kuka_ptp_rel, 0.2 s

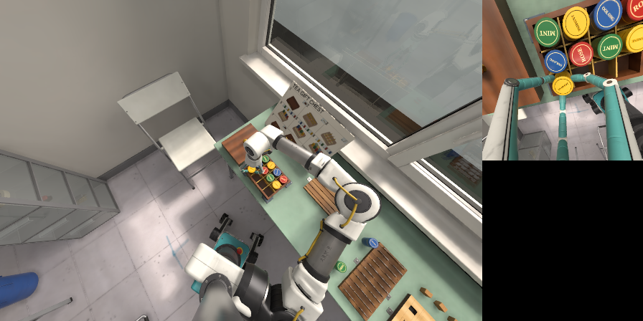R joints 129 8 -113 89 -66 72 51, 528 111 57, 0 0 -100, -93 -37 0, 38, tips 0 -25 198, 22 13 199, -23 13 199. Torso joints 161. Base. Camera 261 24 906, 31 18 -93, 49 -87 0

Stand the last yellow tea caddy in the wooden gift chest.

PTP_REL {A1 -0.07, A2 -0.02, A3 -0.02, A4 -0.03, A5 -0.06, A6 -0.03, A7 0.00}
GRIP(38.8)
SET_thumb({thumb_x 0.0, thumb_y -9.4, thumb_z 2.1})
SET_index({index_x 13.0, index_y 8.4, index_z 4.1})
SET_middle({middle_x -14.1, middle_y 6.8, middle_z 4.5})
